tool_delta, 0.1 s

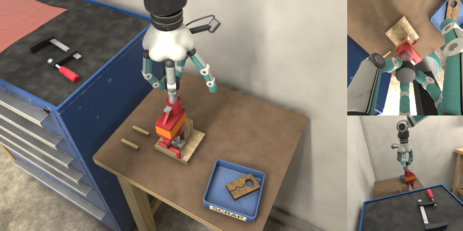R -27 458 491, 0 100 0, -56 0 -83, 29, tips 0 -22 146, 89 -29 145, 14 19 146, -14 18 147, -89 -29 145. Base. Camera 1504, -4 76 65, 100 5 0

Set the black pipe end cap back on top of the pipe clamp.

R501500500500500492500t500501499i501500500m501500500r500501499l500500500 B500500500
